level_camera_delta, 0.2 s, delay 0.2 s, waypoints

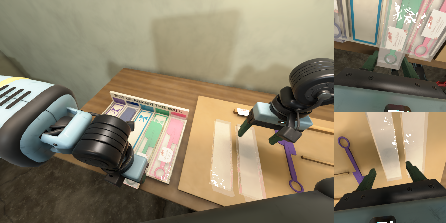R 288 350 198, 0 100 0, -95 0 30, 83. L -106 400 99, 0 100 0, 95 0 -31, 62. Base. Head -8 49. Camera 438, 0 75 66, 100 0 0

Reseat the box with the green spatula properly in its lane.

R500500500500500500500 L500504500501500500497 B500500500
